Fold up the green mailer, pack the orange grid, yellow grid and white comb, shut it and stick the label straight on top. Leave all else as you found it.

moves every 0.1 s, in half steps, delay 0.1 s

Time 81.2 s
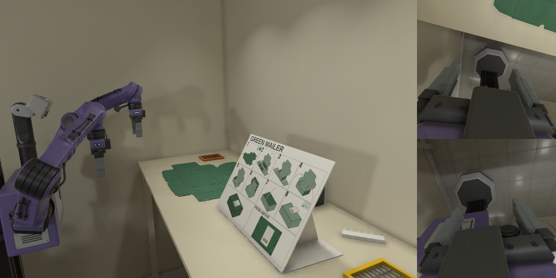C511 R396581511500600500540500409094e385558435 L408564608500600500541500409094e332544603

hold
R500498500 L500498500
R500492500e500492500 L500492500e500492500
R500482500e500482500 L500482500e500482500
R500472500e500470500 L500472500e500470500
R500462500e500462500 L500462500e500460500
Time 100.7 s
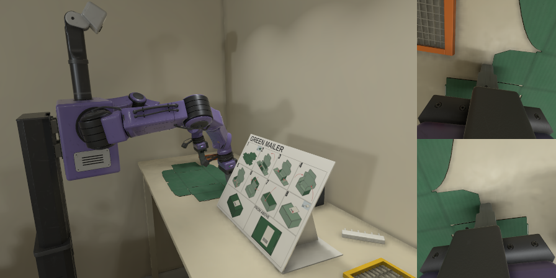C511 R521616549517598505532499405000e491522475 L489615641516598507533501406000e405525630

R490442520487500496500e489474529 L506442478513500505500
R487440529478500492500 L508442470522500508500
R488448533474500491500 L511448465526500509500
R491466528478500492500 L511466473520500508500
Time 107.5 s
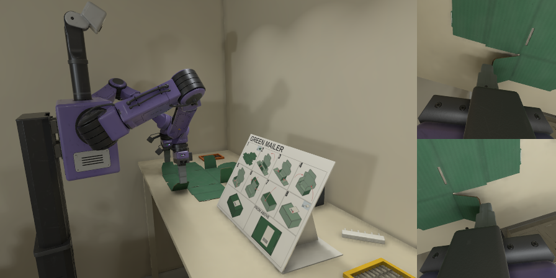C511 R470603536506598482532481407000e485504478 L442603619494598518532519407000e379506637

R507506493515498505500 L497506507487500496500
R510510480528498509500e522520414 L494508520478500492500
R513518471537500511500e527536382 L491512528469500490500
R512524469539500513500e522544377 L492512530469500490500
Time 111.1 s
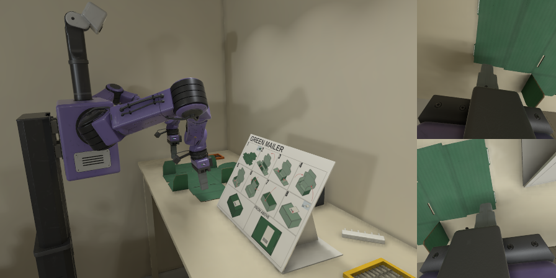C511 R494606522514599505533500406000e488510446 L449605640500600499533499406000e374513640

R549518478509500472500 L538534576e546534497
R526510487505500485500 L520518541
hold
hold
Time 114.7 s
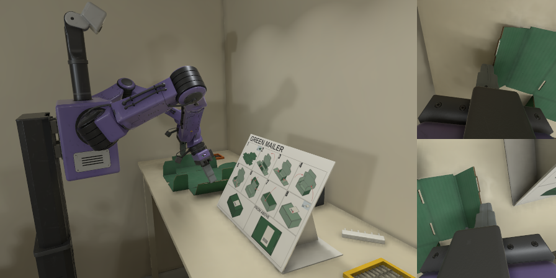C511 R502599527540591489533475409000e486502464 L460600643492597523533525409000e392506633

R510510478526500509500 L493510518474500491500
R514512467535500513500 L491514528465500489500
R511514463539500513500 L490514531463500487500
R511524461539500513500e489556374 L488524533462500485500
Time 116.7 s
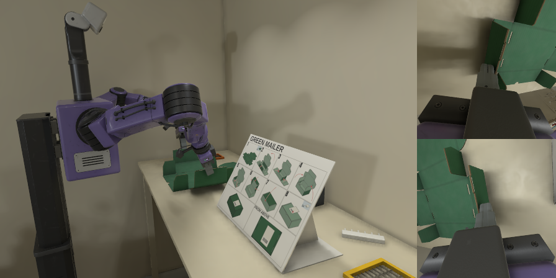C511 R498592537521588543532535412000e485511436 L464593632512594467532465412000e378516640

R471478587487500495500 L530478414513500504500
R469488588487500495500 L530490414515502505500e546470476
R468498586487500495500 L530498414513500505500e554474473
R470506584489500496500 L530508416511500504500e557478470
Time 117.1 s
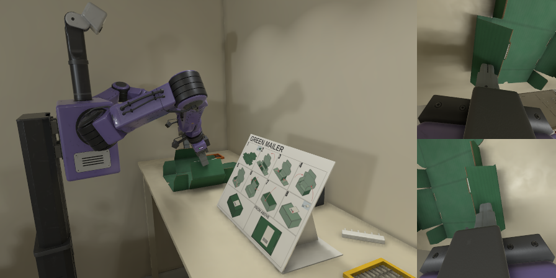C511 R493587552524590536533527409000e487504455 L469589617510596474533473410000e385509637

R473510579491500498500 L527512421509500502500e553482471
R480510555 L520510445e538490478
R492504522 L508504478e516498491
R514494467 L488496531e484504509
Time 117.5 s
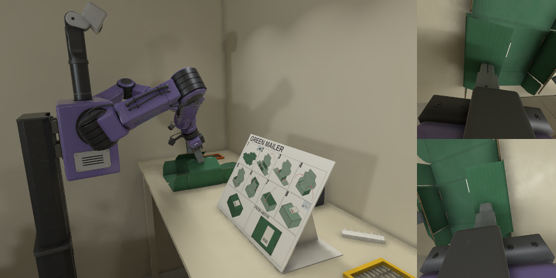C511 R488589565525592530533521408000e485502473 L474590604508598480533479408000e393506632

R530486416 L473486577500500500500e456508523
R542484384498500498500 L461484610502500502500e441512530
R546486373496500499500 L457484623e440516528
R545484379491500504500 L458480625507500503500e447508521
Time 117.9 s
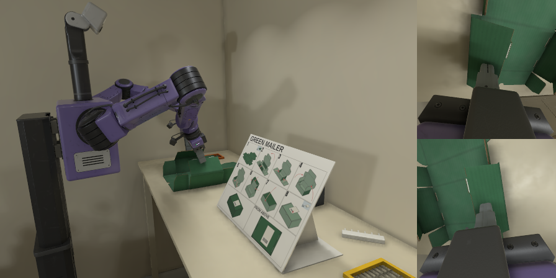C511 R492587555525592530533521408000e486502462 L471588613507598480533479408000e388507635

R540480392484498511500 L460470616511500504507e454500513
R530468425480496522500 L465446580517500505500
R522460455476494531510 L468426533521500504513
R513454481475490536506 L457442478520500498500
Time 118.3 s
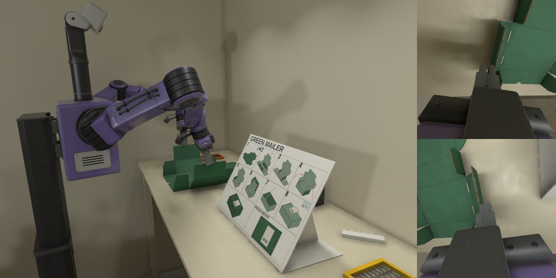C511 R499583537521595524533516407000e484502445 L464583632506599485534484407004e380507637

R505456497474484534500 L442474436517498493511e433478501
R497466515478474525507 L433510411514498489500e428498508
R490480531484464513514 L432530404514500487509
R485492540489456504500e511508555 L436552405512500487500
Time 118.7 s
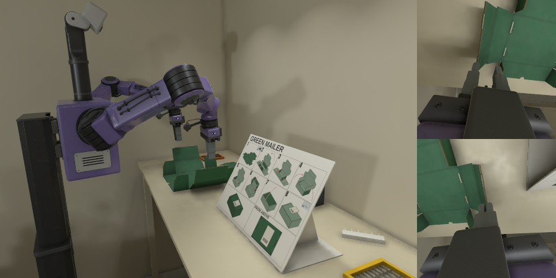C511 R500576535501599511538509408007e484501449 L456577625509600496534493406028e370503637

R484500542492452500507 L443566409512500487509
R484502544495452497500 L447578411510500490500
R484504544497452496508 L453576418510500490500
R484504544497454496500 L465554440
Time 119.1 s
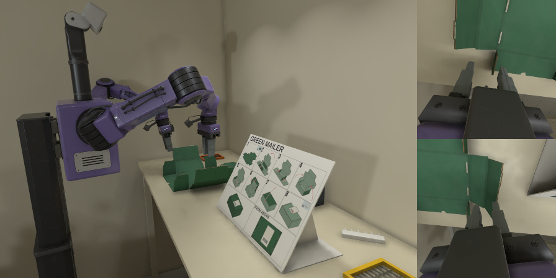C511 R498575542497600504561505421023e486502459 L446587609516599504534498406046e364504638

R485506546497452496508e505516546
R485508548499452496500e505518546
R484510550501452496508e505522544 L498502498e495510505
R484514550501454496500e504524542 Le495508505
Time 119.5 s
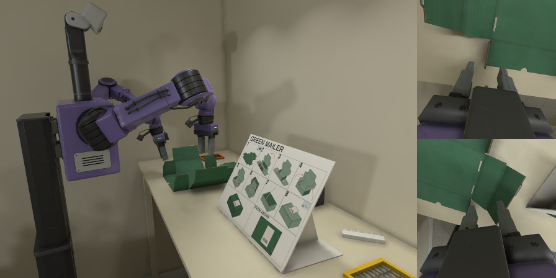C511 R495576550498600502581503441039e487504467 L441594602519598507534500406046e366504638

R482518551504454497509
R482522553505454497500
R482526555510452498510
R483530556512452498500
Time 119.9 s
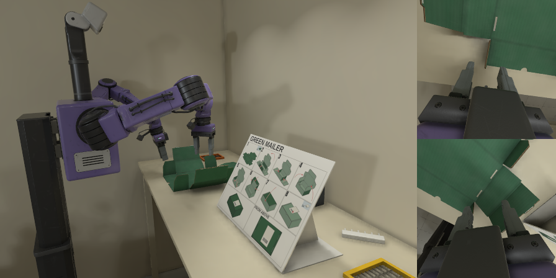C511 R492579558499600503594502466056e487508474 L441594602519598507534500406046e366505638

R481532557514454497509
R479534557514454499500e504546532
R479534557514454499510e502548532
R481536557514454499500e501550535
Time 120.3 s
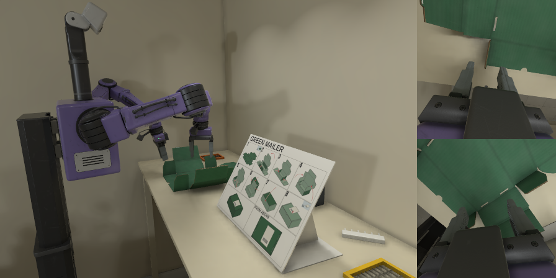C511 R489584568498600510600502493075e488514480 L441594602519598507534500406046e366505638

R481536557514454499509e498548531
R479534559514454499500e495548536
R480532555512458500500e493544534
R485522540510470498500
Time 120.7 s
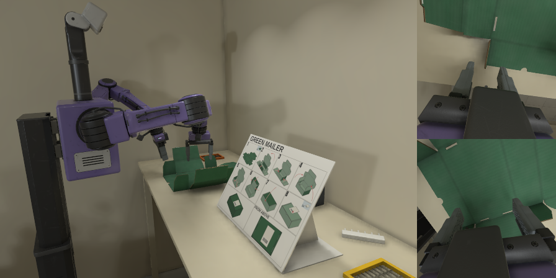C511 R486590578495599516598502521094e488523486 L441594602519598507534500406046e366505638

hold
R497504507
hold
hold
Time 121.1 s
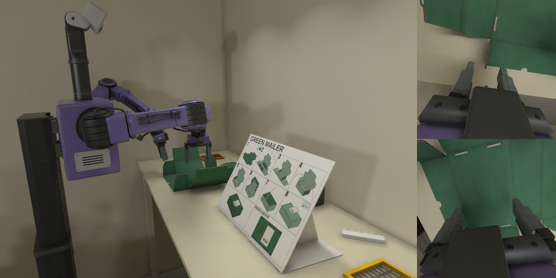C511 R484593583493598519594500534094e487526489 L441594602519598507534500406046e366505638

hold
R498536509 L504516501500500500497
R495570517 L506532501
R493598524500498500500 L510544500500500500496
